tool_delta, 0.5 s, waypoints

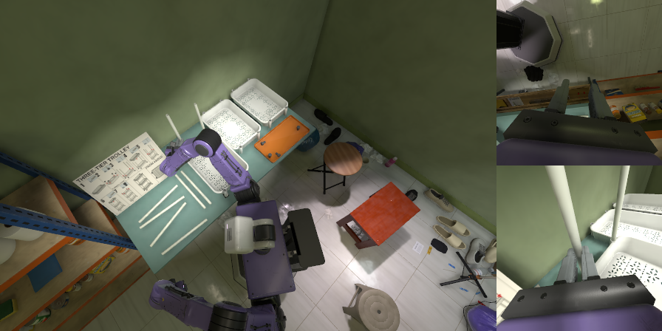R -405 1053 665, 3 34 94, 100 0 -3, 13. L -327 1114 -67, 0 100 0, -91 0 -41, 38. Base. Camera 1259, -2 90 44, 100 2 0

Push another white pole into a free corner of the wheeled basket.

R480500507500500499487 L500500500 B500500500
